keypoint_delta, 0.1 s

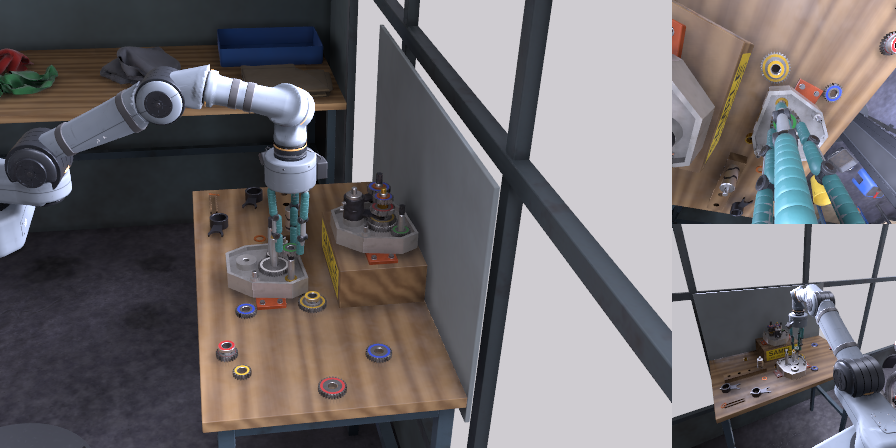R -71 900 1504, 0 100 0, -19 0 -98, 34. Base. Camera 1020, 1 49 87, 100 -2 0

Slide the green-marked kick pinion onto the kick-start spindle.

R500515500498500492501500508
